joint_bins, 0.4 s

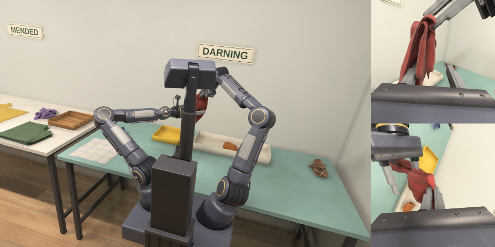R joints -21 22 37 64 -35 67 -79, 488 64 492, 57 47 -68, 52 43 74, 5. L joints 67 37 101 118 161 0 148, 483 59 397, 64 -77 0, -77 -64 0, 60. Torso joints 458. Base. Camera -789 -181 861, 89 22 -40, 28 -96 8

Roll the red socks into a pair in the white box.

130 127 128 134 129 124 129 13 128 128 128 128 128 128 128 139 128 128 128 128
